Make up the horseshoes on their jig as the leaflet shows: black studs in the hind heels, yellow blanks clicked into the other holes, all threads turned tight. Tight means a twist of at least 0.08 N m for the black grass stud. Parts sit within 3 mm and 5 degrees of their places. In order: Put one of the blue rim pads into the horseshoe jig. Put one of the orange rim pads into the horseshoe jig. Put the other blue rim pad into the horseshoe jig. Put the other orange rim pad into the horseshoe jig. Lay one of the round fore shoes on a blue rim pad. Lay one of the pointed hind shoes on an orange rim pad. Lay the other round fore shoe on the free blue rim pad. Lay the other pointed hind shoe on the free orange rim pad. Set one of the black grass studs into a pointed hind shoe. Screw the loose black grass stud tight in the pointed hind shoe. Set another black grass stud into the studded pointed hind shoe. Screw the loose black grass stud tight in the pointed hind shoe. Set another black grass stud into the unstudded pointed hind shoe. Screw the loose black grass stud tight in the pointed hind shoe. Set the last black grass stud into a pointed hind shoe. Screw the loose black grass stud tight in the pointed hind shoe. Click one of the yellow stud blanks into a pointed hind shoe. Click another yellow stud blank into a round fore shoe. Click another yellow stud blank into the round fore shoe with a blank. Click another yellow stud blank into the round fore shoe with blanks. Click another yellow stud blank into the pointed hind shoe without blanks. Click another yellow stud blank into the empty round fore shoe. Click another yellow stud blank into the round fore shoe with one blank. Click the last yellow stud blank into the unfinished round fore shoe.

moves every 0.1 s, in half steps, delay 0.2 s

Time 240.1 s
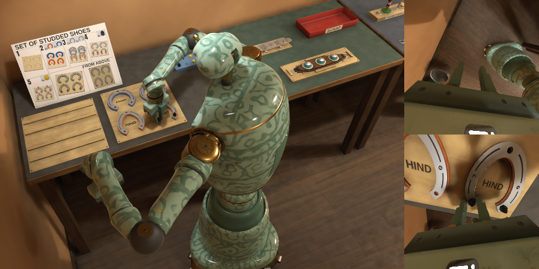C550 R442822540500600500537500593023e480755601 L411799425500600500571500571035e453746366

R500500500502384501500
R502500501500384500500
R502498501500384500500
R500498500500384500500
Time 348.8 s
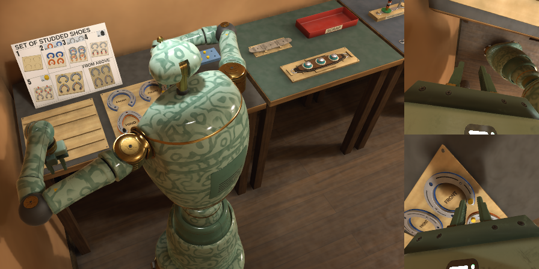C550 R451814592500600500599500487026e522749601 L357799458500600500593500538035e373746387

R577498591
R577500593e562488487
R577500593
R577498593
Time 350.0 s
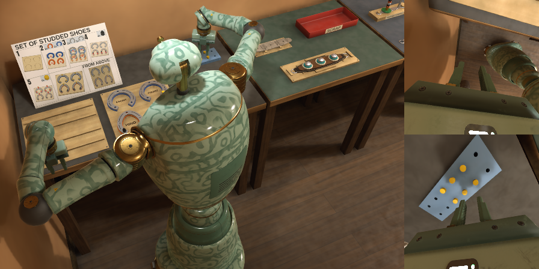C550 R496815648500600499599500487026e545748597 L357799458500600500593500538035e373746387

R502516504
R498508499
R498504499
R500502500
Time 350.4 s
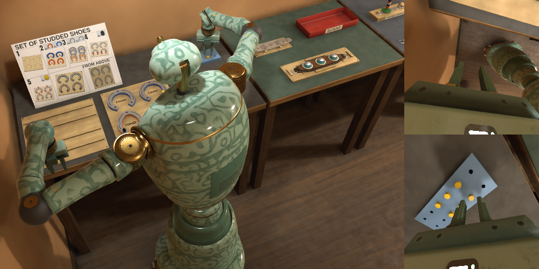C550 R498820651500600500599500487026e544749597 L357799458500600500593500538035e373746387

hold
hold
R501500498
hold
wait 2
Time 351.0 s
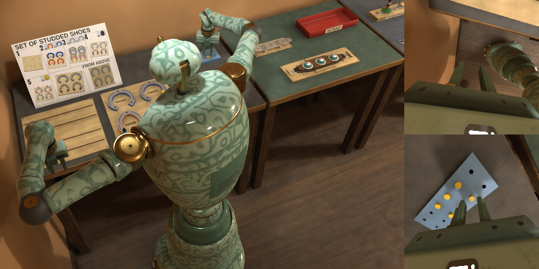C550 R498820651500600500599500487026e544750597 L357799458500600500593500538035e373746387

R500504500500498500500
R500508500
R500516500
R500522500
R500520500
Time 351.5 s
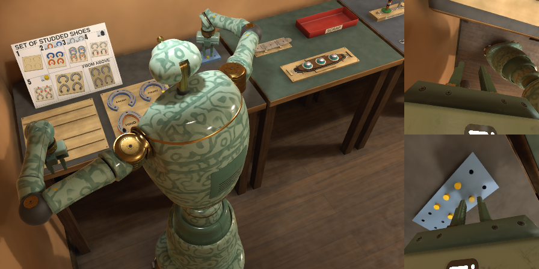C550 R498822651500600500599500488026e543750597 L357799458500600500593500538035e373746387

R501512498
R501504498
hold
hold
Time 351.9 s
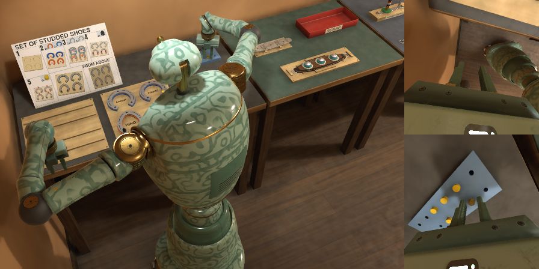C550 R498825651500600500599500488026e543752597 L357799458500600500593500538035e373746387

R500500500500500500474
hold
hold
hold
R501494498
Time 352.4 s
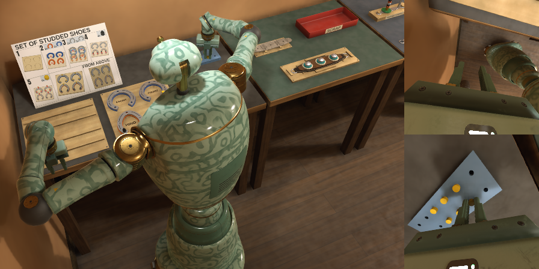C550 R498825651500600500599500488013e542752597 L357799458500600500593500538035e373746387

R501486498
R495468494
R483448482
R463446462
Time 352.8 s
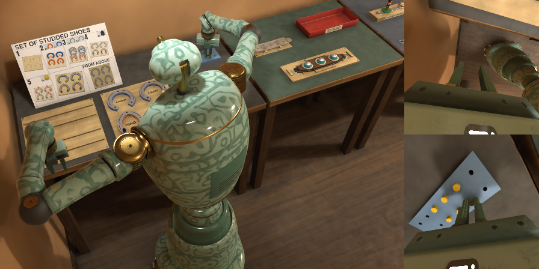C550 R498822651500600500599500488013e543750597 L357799458500600500593500538035e373746387

R443460439e503478500
R425478423
R417490415
R412498411
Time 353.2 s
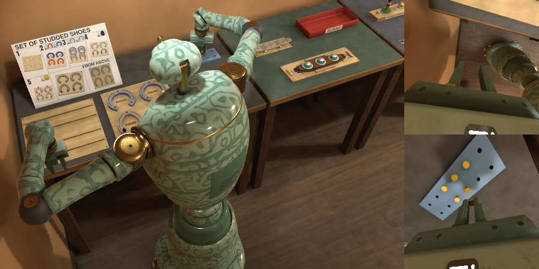C550 R486813639500600501599500488013e544746597 L357799458500600500593500538035e373746387

R413500409
R413500409
R410500410
R410500410
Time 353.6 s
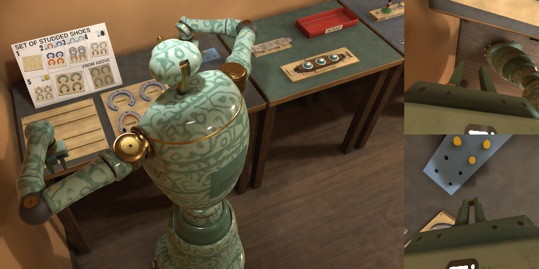C550 R466813617500600501599500488013e536747599 L357799458500600500593500538035e373746387

R413500409
R415498411499500502500e425502506
R413498409e416502502
R412498411e412504497
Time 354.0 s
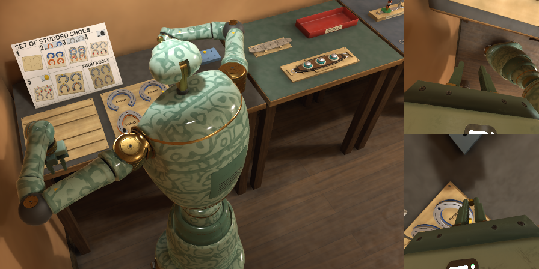C550 R447813597500600500599500488013e521748601 L357799458500600500593500538035e373746387

R415500413
R427504425
R446512442
R465516464
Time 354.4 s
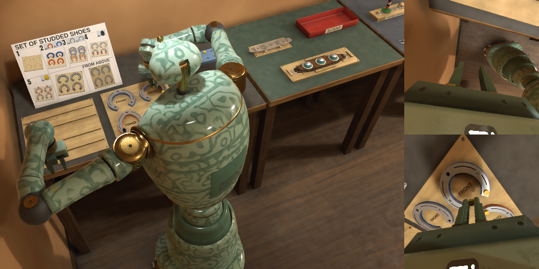C550 R431813581500600500599500488013e501749599 L357799458500600500593500538035e373746387

R485518484
R496516495
R500510500
R500504500
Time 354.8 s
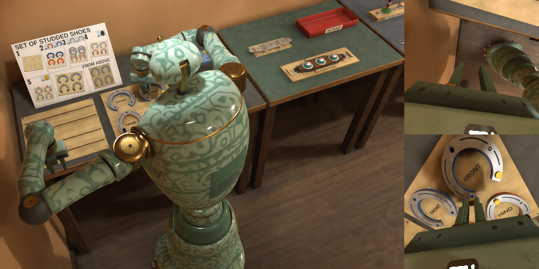C550 R427817576500600500599500488013e495752597 L357799458500600500593500538035e373746387

R500504500
hold
hold
R503500500
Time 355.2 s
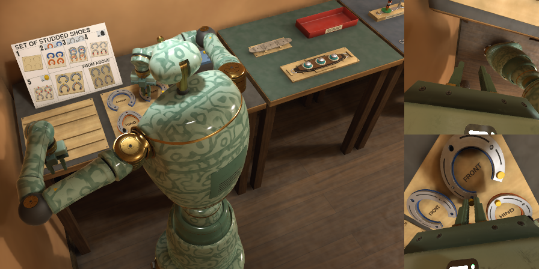C550 R427818576500600500599500488013e495753597 L357799458500600500593500538035e373746387

hold
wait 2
R500502500
R503506500
R503508500
